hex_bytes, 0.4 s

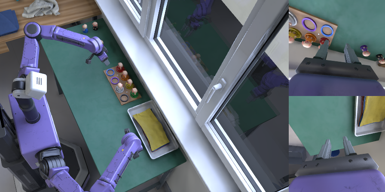R 109 1538 527, 12 99 7, 87 -14 47, 40. L -82 1562 1144, 26 94 19, -61 1 79, 51. Base. Camera 2410, 9 86 50, 99 -11 0

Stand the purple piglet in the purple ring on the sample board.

8008008008008008009336B5BC78A57B07B273268E800800800
